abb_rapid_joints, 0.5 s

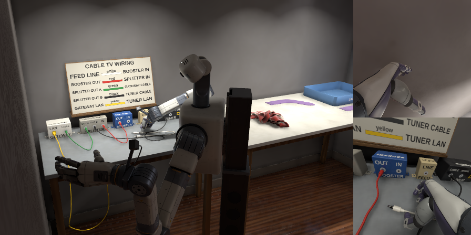R joints 89 91 -114 111 -154 61 -46, 481 -571 11, 46 2 -89, 19 -98 8, 34, tips 16 12 117, 16 78 112, 6 44 74, -10 40 66, -21 39 60. L joints 19 36 71 124 78 -90 69, 369 503 385, 75 -66 1, -66 -75 -9, 96, tips 15 12 123, 21 -106 124, 4 -106 125, -13 -107 122, -28 -104 102. Torso joints 588. Base. Camera -66 1326 849, 15 -92 -36, -99 -16 0
T_ROB_R: MoveAbsJ [89.0,91.1,-114.4,110.7,-153.6,61.0,-45.8], vmax, fine, tool0;
T_ROB_R: g_MoveTo 33.7;
T_ROB_R: Set_thumb [15.5,12.3,116.6];
T_ROB_R: Set_index [15.7,78.3,112.0];
T_ROB_R: Set_middle [6.1,43.7,74.2];
T_ROB_R: Set_ring [-10.1,40.0,66.2];
T_ROB_R: Set_little [-21.4,39.0,59.8];
T_ROB_L: MoveAbsJ [19.2,35.6,70.5,124.4,78.2,-90.1,68.7], vmax, fine, tool0;
T_ROB_L: g_MoveTo 96.0;
T_ROB_L: Set_thumb [15.0,12.0,123.1];
T_ROB_L: Set_index [21.1,-105.6,124.2];
T_ROB_L: Set_middle [4.0,-106.2,125.3];
T_ROB_L: Set_ring [-12.6,-106.9,121.5];
T_ROB_L: Set_little [-28.2,-104.4,102.2];
Set_torso [587.8];
Set_base [0.0,0.0,0.0];

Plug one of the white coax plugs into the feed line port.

T_ROB_R: MoveAbsJ [88.3,86.3,-114.0,107.7,-149.2,60.3,-44.1], vmax, fine, tool0;
T_ROB_R: g_MoveTo 13.0;
T_ROB_R: Set_thumb [17.0,26.9,106.6];
T_ROB_R: Set_index [16.7,68.1,107.7];
T_ROB_R: Set_middle [6.1,43.9,74.5];
T_ROB_R: Set_ring [-10.1,40.0,66.3];
T_ROB_R: Set_little [-21.2,39.0,59.8];
T_ROB_L: MoveAbsJ [19.2,35.6,70.5,124.5,78.2,-90.1,68.7], vmax, fine, tool0;
Set_base [0.1,-0.1,0.0];
